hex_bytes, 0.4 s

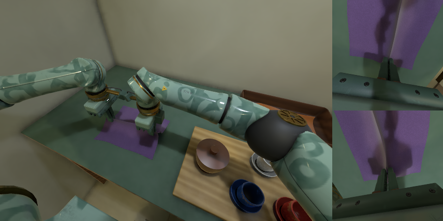R -52 407 273, 0 100 0, 32 0 95, 6. L -226 406 335, 0 100 0, -32 0 -95, 2. Base. Head 22 47. Camera 447, 0 73 68, 100 0 0

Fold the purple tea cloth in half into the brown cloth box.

7EC8105AB80280F801F5781C7F05AD800800800FDE800800800800800
